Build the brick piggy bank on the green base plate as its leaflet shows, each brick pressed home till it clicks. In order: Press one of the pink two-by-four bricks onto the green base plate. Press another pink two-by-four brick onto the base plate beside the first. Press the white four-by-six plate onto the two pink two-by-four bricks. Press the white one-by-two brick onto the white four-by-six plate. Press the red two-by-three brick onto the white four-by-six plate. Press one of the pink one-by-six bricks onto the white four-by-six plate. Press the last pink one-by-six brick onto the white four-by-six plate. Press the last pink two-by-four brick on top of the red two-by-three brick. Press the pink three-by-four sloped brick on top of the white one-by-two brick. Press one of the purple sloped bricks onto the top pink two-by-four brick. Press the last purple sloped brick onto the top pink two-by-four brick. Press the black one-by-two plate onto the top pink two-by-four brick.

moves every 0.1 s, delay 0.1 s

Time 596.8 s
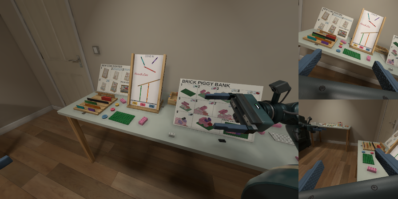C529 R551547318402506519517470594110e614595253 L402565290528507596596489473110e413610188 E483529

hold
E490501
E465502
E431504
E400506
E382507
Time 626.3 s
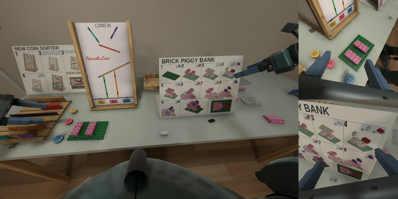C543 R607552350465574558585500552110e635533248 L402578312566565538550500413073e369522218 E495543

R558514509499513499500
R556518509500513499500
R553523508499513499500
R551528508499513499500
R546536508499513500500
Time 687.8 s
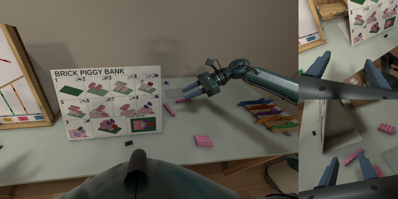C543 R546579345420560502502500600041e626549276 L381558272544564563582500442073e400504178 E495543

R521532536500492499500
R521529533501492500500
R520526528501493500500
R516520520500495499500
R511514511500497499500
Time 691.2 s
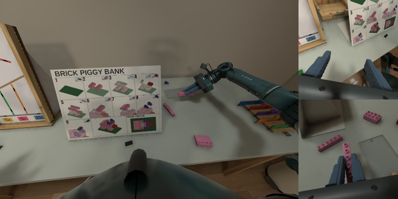C543 R555588363420560495493500600014e613556293 L381558272544564563582500442073e400504178 E495543

R499447499500508500500e512479490
R498447497500508500500e510479492
R497449494500508501500
R495450491500508501500
R492453483500508500500
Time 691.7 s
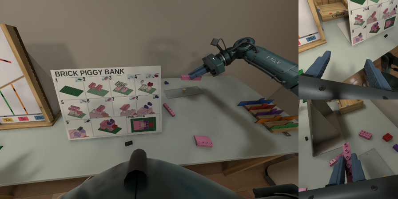C543 R554561361420560507508500600014e619545288 L381558272544564563582500442073e400504178 E495543

R489459475500508500500
R486469464500508501500
R484480457500507501500
R482485454500507500500
R481486455500507500500
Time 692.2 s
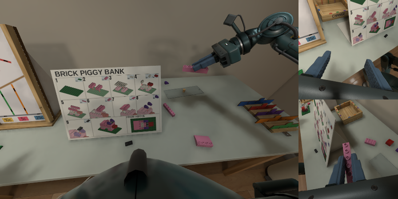C543 R546544344422560518523500597014e626540277 L381558272544564563582500442073e400504178 E495543

R483487457500507500500
R485489463499506501500
R489492472499504501500
R493494481500502500500
R496497490500501500500
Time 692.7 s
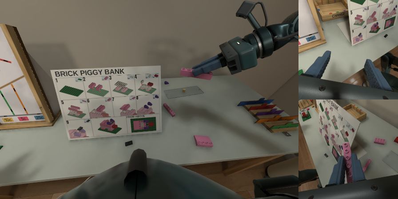C543 R539538325425560527534500594014e631538266 L381558272544564563582500442073e400504178 E495543

hold
hold
hold
hold
B500503502
B499507506
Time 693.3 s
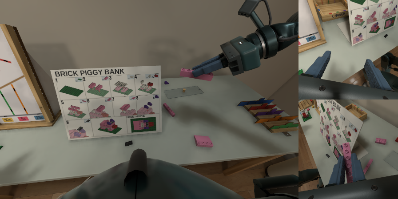C543 R538538323425560527534500594014e631537265 L381558272544564563582500442073e400504178 E495543

B499512511
B498516516
B498521520
B497524524
B497528528
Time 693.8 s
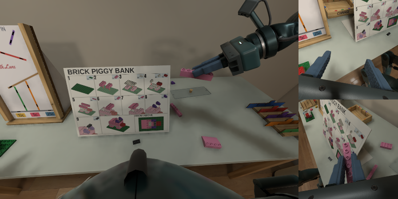C543 R538538323425560527534500594014e631537265 L381558272544564563582500442073e400504178 E495543

B496531531
B496534532
B495536534
B495537536
B495537537
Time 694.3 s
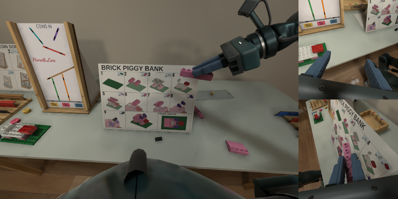C543 R538538323425560527534500594014e631537265 L381558272544564563582500442073e400504178 E495543

B495538537
B495538537
B496537536
B496535534
B496533531
